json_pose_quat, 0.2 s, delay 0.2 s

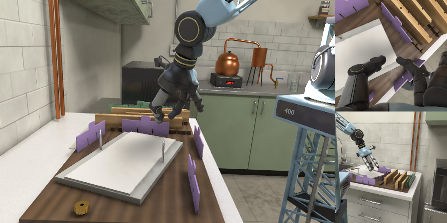R 551 -190 122, 5 -39 -92, -95 -31 9, 27, tips 0 -26 176, 30 125 157, 0 24 178, -30 124 157. Camera 865 462 331, -42 -87 -26, -90 42 6
{"arm": {"position": [0.551, -0.190, 0.122], "rotation": [0.150, 0.799, -0.567, 0.136], "gripper": 0.027, "thumb": [0.000, -0.026, 0.176], "index": [0.030, 0.125, 0.157], "middle": [0.000, 0.024, 0.178], "ring": [-0.030, 0.124, 0.157]}}

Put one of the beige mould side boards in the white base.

{"arm": {"position": [0.537, -0.263, 0.120], "rotation": [0.133, 0.854, -0.472, 0.175], "thumb": [0.000, -0.025, 0.176], "index": [0.030, 0.124, 0.156], "middle": [0.000, 0.023, 0.178], "ring": [-0.030, 0.124, 0.158]}}
